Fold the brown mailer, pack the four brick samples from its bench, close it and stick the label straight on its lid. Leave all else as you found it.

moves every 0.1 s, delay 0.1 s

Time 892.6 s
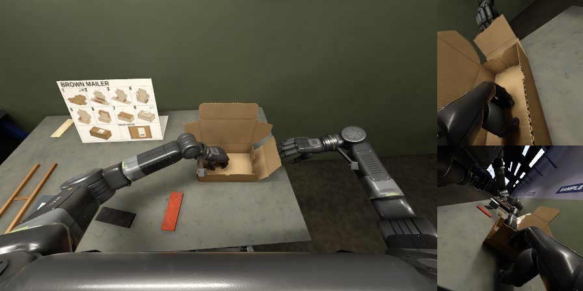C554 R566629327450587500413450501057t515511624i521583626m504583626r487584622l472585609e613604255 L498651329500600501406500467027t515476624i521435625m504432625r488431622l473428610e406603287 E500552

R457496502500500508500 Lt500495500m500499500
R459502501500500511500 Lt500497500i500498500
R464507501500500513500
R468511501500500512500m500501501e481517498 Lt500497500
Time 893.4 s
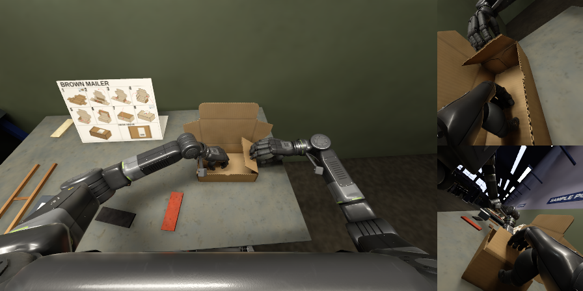C554 R538630327434575500425434500056t515511624i521582626m504582625r487584622l472585609e601615256 L498651329500600501406500467028t515476624i521435625m504432625r488431622l473428610e406603287 E500552

Lt501493499i500499500
R499501501500501499500m501502501 Lt500495500
R500501501m500502501 Li500499500m500499500
hold
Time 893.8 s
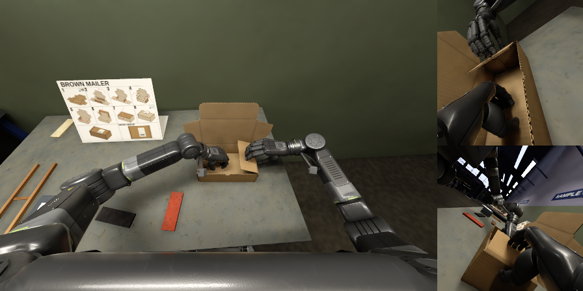C554 R535632327438579501421438501057t515511624i521583626m504583625r487584622l472585609e601615256 L498651329500600501406500467027t515476624i521434625m504433625r488431622l473428610e406603287 E500552

Rt500501500i500499500m500500501r500499500l500498500 Lt500496500
R498503505500499494500t500505500i500495500m500495500r500495500l500494500
R496506510499500486500l500494500
R495508512499500480500t500505500i500495500m499494500r500495500l500494500
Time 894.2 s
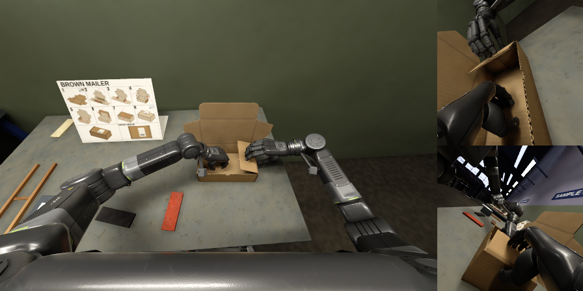C554 R535633328442581500419442500053t515513624i521580626m505582626r487581622l472581609e601614259 L498651329500600501406500467027t515475624i521434625m504432625r488431622l473428610e406603287 E500552

R495509507500500479500t500504500i500495500m499495500r500495500l500494500
R497511503500500479500t500504500i500494500m500495500r500495500l500494500
R498513501500500479500t500504500i500497500m500498500r500495500l500494500
R499515502500501480500i500497499r500495500l500498500
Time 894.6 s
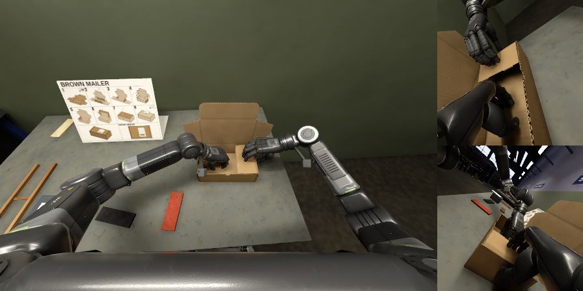C554 R535637330466594500406466501043t515518624i521575626m504577626r488575622l472574609e603610264 L498651329500600501406500467027t515475624i521434625m504432625r488431622l473428610e407603287 E500552

R499516501500500480500t500505499i500497499m500499499
R499516501500500482500t500506499i500495499m500497499r500497500l500499500
R500516501500500483500i500496500
R501515501500500488500m500497500l500498500
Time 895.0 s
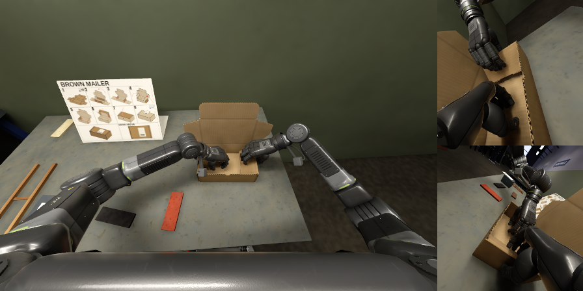C554 R535643330491600500400491501034t515524624i521571625m504575625r488570622l472572609e602608269 L498651329500600501406500467027t515475624i521434625m504432625r488431622l473428610e407603287 E500552

R502513501500500493500t500503500i500496500r500499500l500498500
R504511501500500497500m500498500r500499500l500498500
R504509501t500503500i500496500m500498500l500498500
R504507501t500504500i500496500m500497500r500499500l500497500
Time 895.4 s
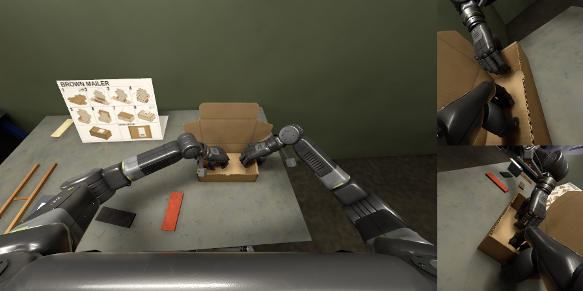C554 R537647330500600500400500501029t515527623i521569625m504572625r488569622l472569609e602608269 L499651329500600501406500467027t515475624i521434625m504432625r488431622l473428610e407603287 E500552

R504505501t500505499i500494499m500497500r500498500
R504504501t500505499i500493499m500497500l500498500
R504504501t500506499i500492499m500496500
R501500501500500500500t500506498i500491498m500496499r500497499 L501500501500500500500
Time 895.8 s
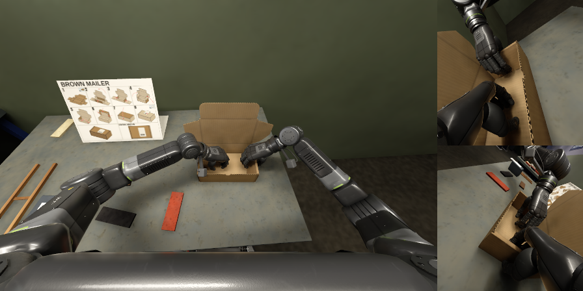C554 R537648330499600501400499501025t516530623i521569625m504570625r487569622l472567609e602609269 L499651329500600501406500467027t515475624i521433625m504432625r488431622l473428610e407603287 E500552

Rt501507498
Rt501508498i499491498
Rt501512496i499491498m500496499l501498500
Rt501513496i499490498
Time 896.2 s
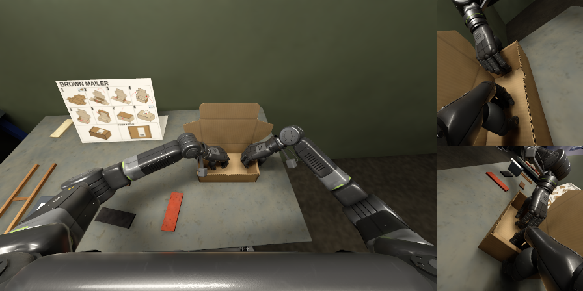C554 R537648329499600500400499501023t516530623i521567625m504568625r487567621l472566609e602608268 L499650329499600500406500467024t515472624i521434625m504432625r488431622l473428610e407603287 E500552

Rt501514496 Li500499500
R501502500t501515496i500489498m500496499 Lt500501500
R503504500499501499500t501516495i500488497m500495499 Lt500502500
Rt502517495r500498500l500499500
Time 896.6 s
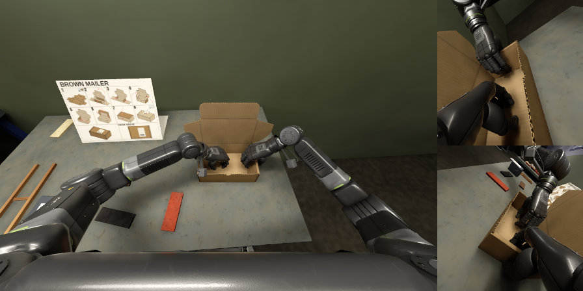C554 R537648330499600500400499501022t515531623i521567625m504568625r487568621l473564609e602608268 L499651329500600501406500467024t515472624i521433625m504432625r488431622l473428610e407603287 E500552

R503504500
Lt500502500i500499500
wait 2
Lt500499500i500501500
Lt501496500i500502500m500501500
Lt501495499i500503500
Lt501497500i500502500
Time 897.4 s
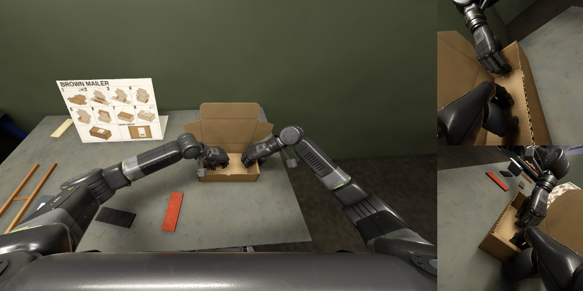C554 R537648330499600500400499501022t516531623i521567625m504568625r487568622l473564609e602608268 L499651329500600501406500467025t515473624i521433625m504432625r488431622l473428610e407603287 E500552

R503503500t502525491i499482495m500492498r500496499 L500501500t500501500i500499500
R503501501500500499500t503527489i499481494m500491497l500499500 L500503500t500506502i500496501m500498501
R503500501500499499500t503528488i499480494m500490497 L500505500t500506501
R503500501t503529488i499479494r501495499l500498500 L500507500t499507501i500495501
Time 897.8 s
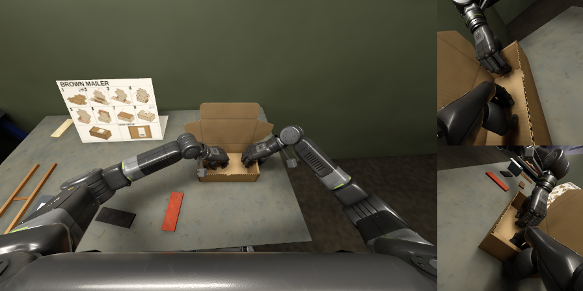C554 R538648330499600500400499501019t516533623i521566625m504567625r487567621l473564609e602608269 L499651329500600501406500467022t516470624i521434625m504432625r488431622l473428610e407603287 E500552

Rt503529487i499479493m501490497 L499509500t499507501
Rt503529486i499480493m501491497r500496499 Lt499507501i501495501
Rt503529486i499480493m501491498l500498500 Lt499507501i501494501m500498500
Rt504528486r500498500 Lt499507501m500497500
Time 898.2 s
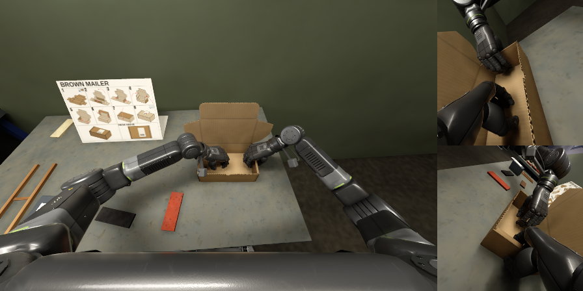C554 R539648330500600500400500500004t516540621i521558624m505559623r488562620l473562609e602608269 L499651330500600501406500467025t516473624i521434625m504433625r488431622l473428610e406603287 E500552

R497498501500500500500t504529485i499482493m500493498r500498500 Lt498507502i500493502
Rt504531484i499480492m500492497l500498500 Lt498508502
Rt504532482i499479491m500491496r500497500 Li500492502
Lm500501500
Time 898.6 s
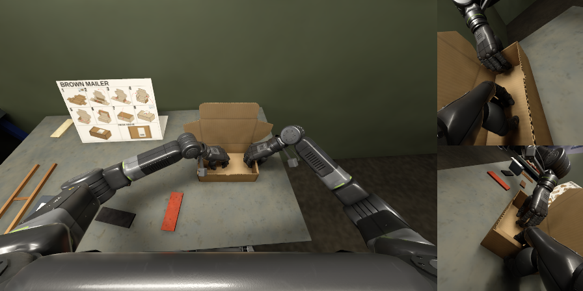C554 R539648330500600500400500501003t516540622i522557625m505558624r488560620l473560609e602608269 L499651330500600501406501467026t516473624i521433625m504430625r488431622l473428610e407603287 E500552

R498499500506500502500t503528486i498482492m500492497l500498500 Lt498509501
R499500498513499505500t502524489i497484494m500494498 Lt498510501i500491501
R500500497518499507500t501522491i497487495m500495498
R501501497520499508500t501520492i499488495 Lt497511501i500490501
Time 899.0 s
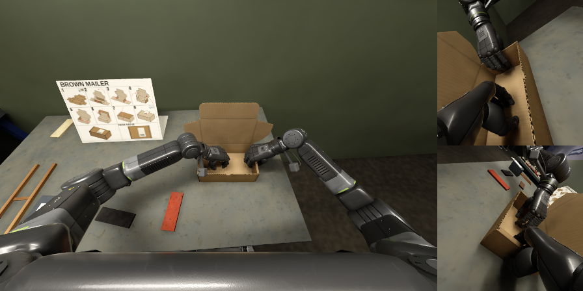C554 R538648330495599513400495499004t516539623i521557625m504558624r488559621l472559609e605609263 L499651330500600501406501467027t516473624i521432625m504431625r488431622l473428610e407603287 E500552

R501502497520499507500t502518493i499488496m500495498r500499500 Lt497511502
R501503497520498506500t502517493i500489496m500496498
R501505497519499504500l501498499 Lt498511502
R501506498518499502500t502516494i500489496r500498499 Lt498512502i501495501
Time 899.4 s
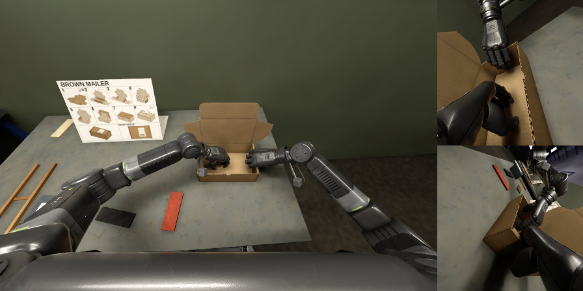C554 R539648330487592537401488495004t515539623i521558625m504559625r487560621l472560610e609610251 L499651330500600501406501467029t515474624i521428626m504431625r488431622l473428610e407603287 E500552

R500509498515500500500t502515494i499490496 Li501497501
R500511499512500500500
R500512499509500500500t502514495l502498499 Lt498513501i500499500
R500513499507500500500
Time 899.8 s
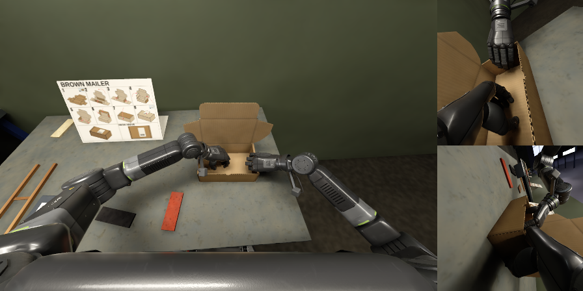C554 R539649330486584552401488493004t515539622i520558625m504559625r487560621l472560609e610610245 L499651330500600501406501466030t515474625i521427626m504431625r488431622l473428610e407603288 E500552

R500514499505500499500t502515494i500489496m500496498l501498500 Li500500501
R500514499504500499500t502515494l500499500 Lt498513501i500501500
R500514499 Li500502500
hold
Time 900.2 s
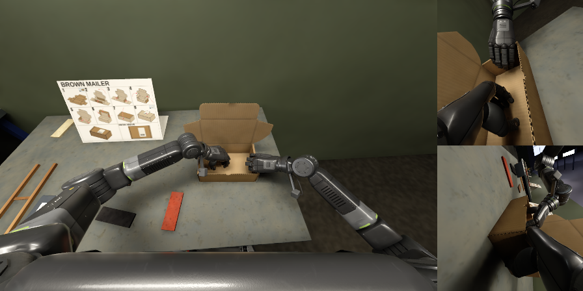C554 R539649330486583554401488494004t515539622i521558625m504559625r487560621l472561610e610610244 L499651330501600501406501467033t514477625i521428626m504431625r488431622l473428610e407603288 E500552

Li500503500
Li500503500
Lt499509501i500504500
R500512499t501509497i499493498m500497499r500499500
R500508499502499499500t500502500i500499500m500499500r500499500l500499500 Lt499508501i500505499
R500503500500499499500t500499500i500501500m500501500r500501500l500501500 Lt499507501
R499499501498499499500t500499500i500501500m500502500r500502500l500502500 Li500505499
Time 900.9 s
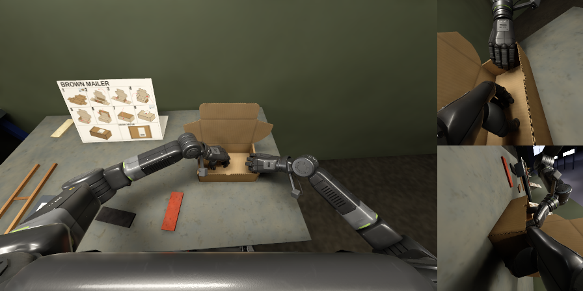C554 R539649330486584553401488494006t514539623i521559626m504560625r487560622l472561610e610610245 L499650330501600501406501467032t515477625i521430626m504431625r488431622l473428610e407603288 E500552

R498492502495500500500t500498500i500502500m500502500r500503500l500503500 Lt499507501i500501500
R497484503489501499500t500498500i500502500m500503500r500503500l500503500 Li500499500
R496474504485501498500t501491501i500508500m500507500r500507500l500509500 Lt499507501i500498500
R496467504483502495500t501490501 Lt499506501
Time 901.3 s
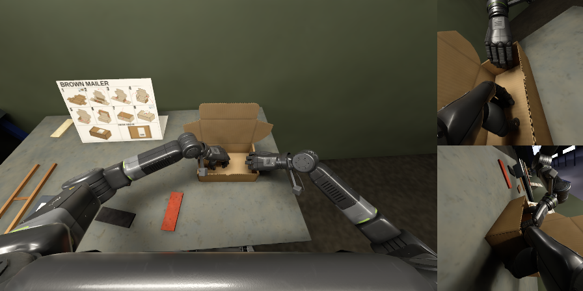C554 R538645330488589543401489495011t514536623i521562626m504563625r487564622l472565610e610609251 L499650330500600501406500467030t515477625i521433625m504431625r488431622l473428610e407603287 E500552

R496462504482502494500 Li500498500
R496459504481502492500t500495501l500501499 Li500498500
R497465504483502493500m500501500
R498478503
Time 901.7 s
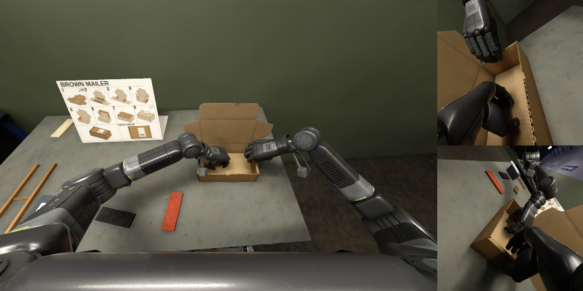C554 R538633330495597524400495499027t515527624i521569626m504568625r487569622l472572610e609605263 L499651330500600501406500467030t515476625i521431625m504431625r488431622l473428610e407603287 E500552

R499493501496500499500t500499500 Lt499505500
hold
Lt498505501
Rt500498500i500502500m500501500r500502500l500501500
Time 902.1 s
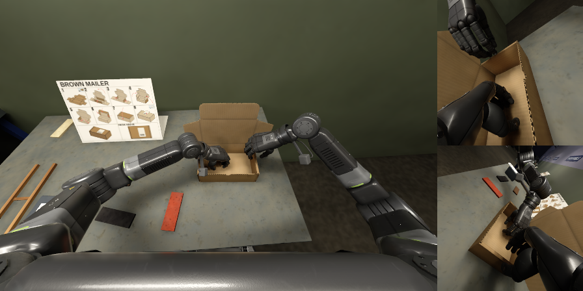C554 R538628330498599515400498500029t515525624i521569626m504569625r487569622l472571609e607603269 L499651330500600501406500467031t515477624i521431625m504431625r488431622l473428610e407603287 E500552

Rt500493500i500507500m500507500r500507500l500507500 L497498499t498504501i500500501
Rt500488500i500512500m500512500r500512500l501510500 L497483499499499500500
Rt500486500i500514500m500515500r501514500l501512501 L498463499t499503500
L500448500t501497500
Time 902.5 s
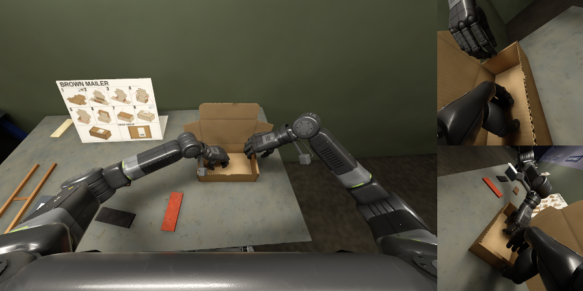C554 R538628330498599515400498500047t515516624i521578626m504578625r487578622l473580609e607603268 L498647329499600500406499466034t514480625i521430626m504431625r488431622l473428610e406601288 E500552

Rr500505500 L500445499t501495499
R499499498l499503499 L499449500
R486496490 L487453503500496500500
R468493480499501500500 L471455507500491500500
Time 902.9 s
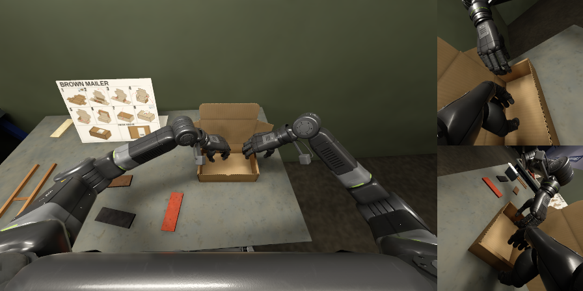C554 R538628330498599515400498500062t515509624i521585626m504586625r487586622l473587609e607603268 L498627329500600500406500466030t515476624i521431626m504431625r488431622l473428610e404594293 E500552

R455490471 L459455510500487500500
R452489469499501499500e477514510 L456456510500486500500
R452490469499501499500 L456457511499484500500
R453492469498501500500 L456458511499482500500
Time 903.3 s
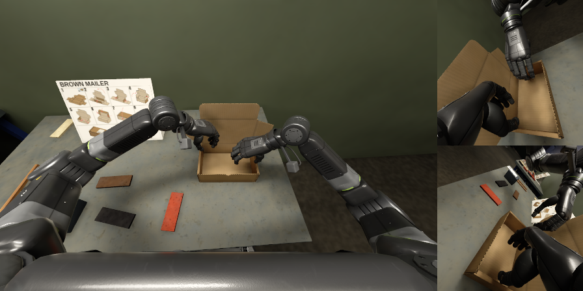C554 R522625319499599513400499501062t515508624i521585626m504586625r487586622l472588609e599608272 L484610333500600500413500450029t515475624i521431626m504431625r488431622l473428610e394585291 E500552

R453495469498501500500 L456463512500481500500
R454497470498501500500 L457468511500480500500
R453500469497501500500 L459476510500479500500
R453502470497502501500 L463483508500478501500
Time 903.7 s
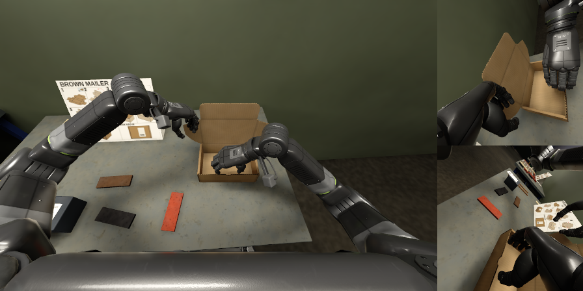C554 R504623308500599511400499503062t515508624i521585626m504586625r487586622l472588609e587613276 L467597338501600500429500429029t515475624i521431626m504431625r488431622l473428610e385578286 E500552

R453505471497502500500 L467492507500478501500e484489487
R453507473497502500500 L471499506500479501500
R452508475496502500500e453514499 L474508505500479500500
R451507475496502501500 L476515504500478500500
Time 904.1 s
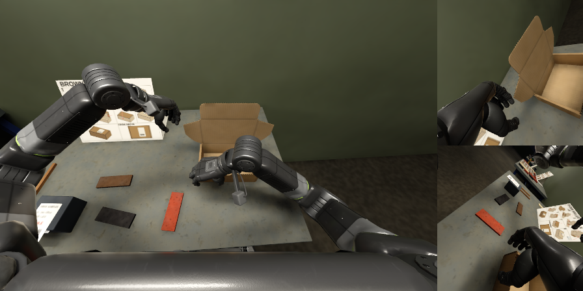C554 R485625297500600506400500506062t515508624i521585626m504586625r487586622l472588609e570618278 L454594341500600500452500412029t515475624i521431626m504431625r488431622l473428610e380575281 E500552

R451506476497502501500 L478522502500478500500
R451505476498502500500 L480528501500478501500
R450504477498502500500 L482535500500478501500
R451502477497502500500e458495504 L481540500500478501500
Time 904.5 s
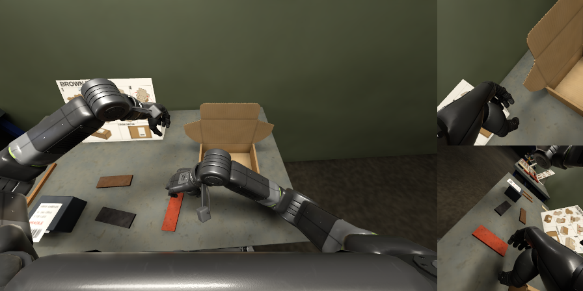C554 R466628288501600502400500508062t515508624i521585626m504586625r487586622l472588609e552621277 L445603342500600500480500402029t515475624i521431626m504431625r488431622l473428610e377578275 E500552

R466501484e474492508 L479542499500479500500
R484500492 L477544499500479500500
L484540500500480501500
L493533501500482501500
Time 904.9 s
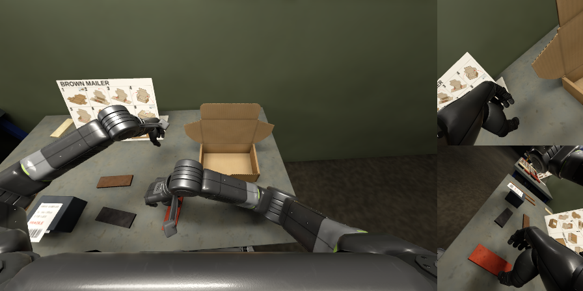C554 R454629283501600500400501510062t515508624i521585626m504586625r487586622l472588609e546619279 L437620342501600500509500400029t515475624i521431626m504431625r488431622l473428610e377584270 E500552

L500520501500488501500
L501509501
hold
L501499499
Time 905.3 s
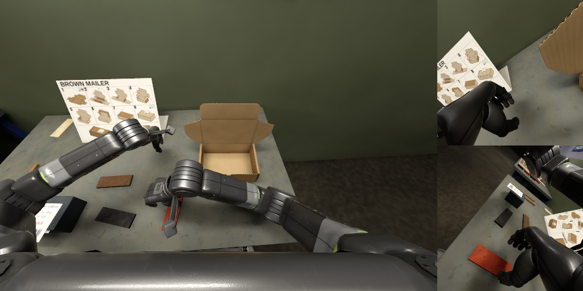C554 R454629283500600500400500510062t515508624i521585626m504586625r487586622l472588609e546619279 L436627342500600500523500403029t515475624i521431626m504431625r488431622l473428610e379587270 E500552

hold
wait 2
R502499499 L502498500
hold
R502499499
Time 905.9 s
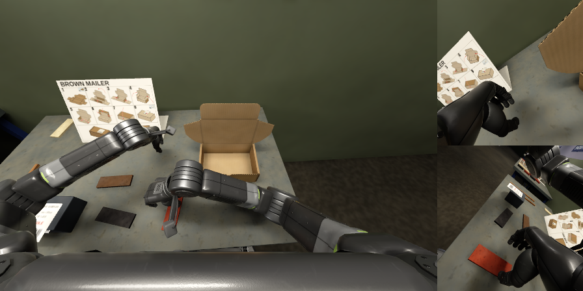C554 R455629282500600500400500510062t515508624i521585626m504586625r487586622l472588609e546619279 L436627342500600500522500403029t515475624i521431626m504431625r488431622l473428610e379587270 E500552

hold
L501499499
hold
R501504500e503499503
R501515501e511496507
R501527503e514498504
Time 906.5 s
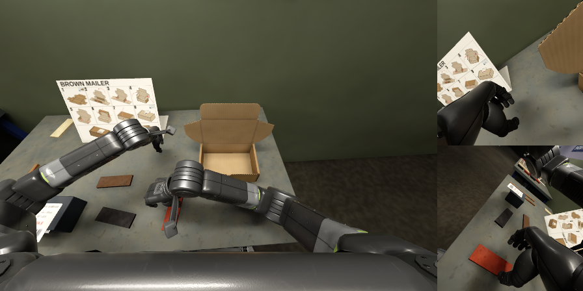C554 R455630282500600500400500510062t515508624i521585626m504586625r487586622l472588609e548619280 L436627342500600500522500403029t515475624i521431626m504431625r488431622l473428610e379587270 E500552

R500532503e513503497
R500533502e510507491
R500531501e508507490
R501530500500501500500e508507490
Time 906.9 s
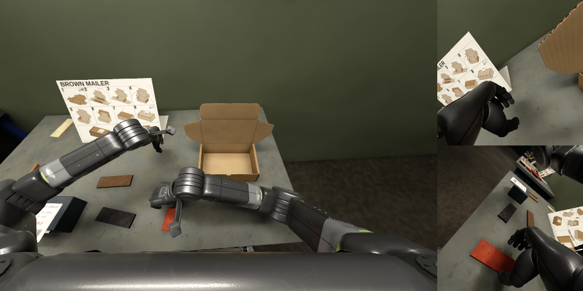C554 R454642284501600500400501510062t515508624i521585626m504586625r487586622l472588609e552620278 L436627342500600499522500403029t515475624i521431626m504431625r488431622l473428610e379587270 E500552

R501523500
R501516499
R501509500
hold
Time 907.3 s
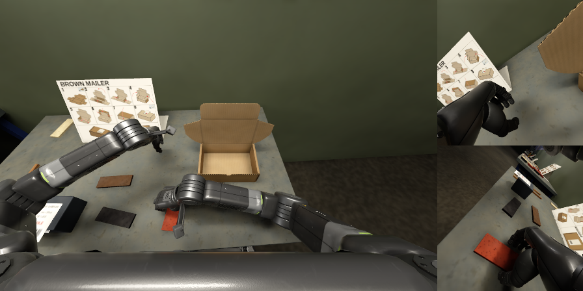C554 R454651284501600500401501510062t515508624i521585626m504586625r487586622l472588609e554622275 L436627342500600500522500403029t515475624i521431626m504431625r488431622l473428610e379587270 E500552

R501501500
hold
R501501500500500500500
Ri499501499
Rt500503500i499500499m500498500r500498500l500497500
Rt500508500i500494500m500493500r500493500l500491500
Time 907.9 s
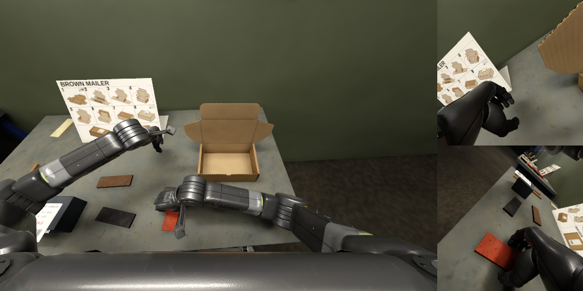C554 R454651284500600500401500510062t514509624i521585625m504586625r487586622l472588609e554622275 L436627342500600500522500403029t515475624i521431626m504431625r488431622l473428610e379587270 E500552

Rt501512500i500488500m500488500r500488500l500488500
Rt501504500i500495500m500495500r500495500l500496500
Rt502522497i500490499m500496500r500497500l500498500
Rt503538489i500483496m500494498r501495499
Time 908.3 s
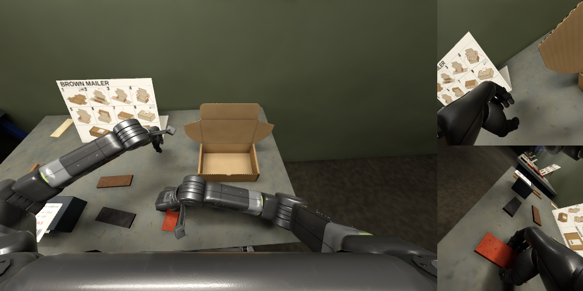C554 R454651284500600500401500510047t515516624i521577625m504578625r487577622l472579609e554622275 L436627342500600500522500403029t515475624i521431626m504431625r488431622l473428610e379587270 E500552

Rt504545484i500477495m501490497r501493498
R501496500t504541485r501492498
R501490499t503541485i499475494m500487497r500493499l500496500
R501477499t502537487i499476494m500488497r500494499
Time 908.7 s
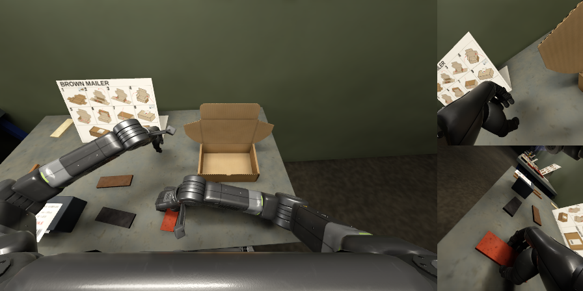C554 R455650284500600500401500510044t517519624i521578625m504578625r488577621l472577609e554622276 L436627342500600500522500403029t515475624i521431626m504431625r488431622l473428610e379587270 E500552

R500464500t500532490i499480496m500489498
R500451501t499527492i500483497m501491498r500495499
R500445500t499523495i500485498m501493499r500496500e484483523
R501459499t498520495i500487498e489484521
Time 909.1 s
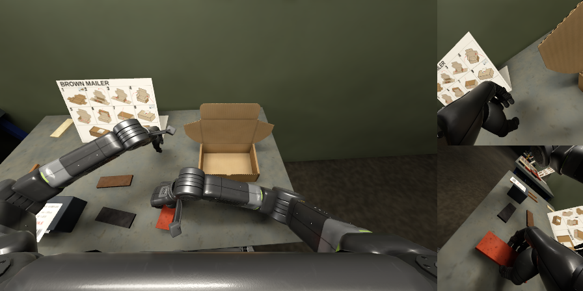C554 R454634284500600500401500511044t516518624i521578625m504578625r487577622l473574609e549618281 L436627342500600500522500403029t515475624i521431626m504431625r488431622l473428610e379587270 E500552

R501480499t498519496m500494499 L501499500
Rt499518496i500488498
R501499500t500521496i500487498
Rt500525494i500485497m500493498r501495499
R508497503500502500500t501527493i499484497
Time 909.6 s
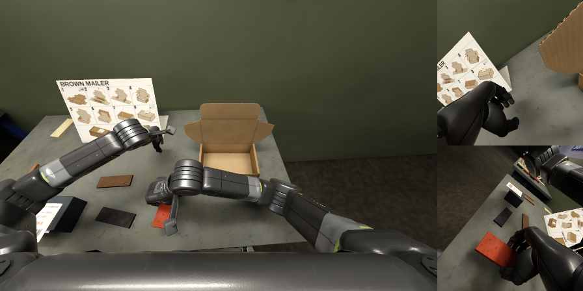C554 R454629283500600500401500510045t515517624i521577625m504577625r487577622l473574609e548616284 L436627342500600500522500403029t515475624i521431626m504431625r488431622l473428610e379587270 E500552

R526493510500509500500
R542489518500515500500
R549487522500519500500
R549488523500520500500
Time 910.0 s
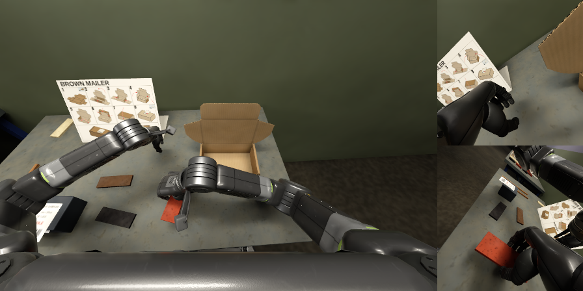C554 R465627288500600500403500523044t515517624i520577625m504577625r488577622l473574609e555616284 L436627342500600500522500403029t515475624i521431626m504431625r488431622l473428610e379587270 E500552

R546489524500520500500
R542490525500520500500
R538491527500520499500
R535492527500521499500
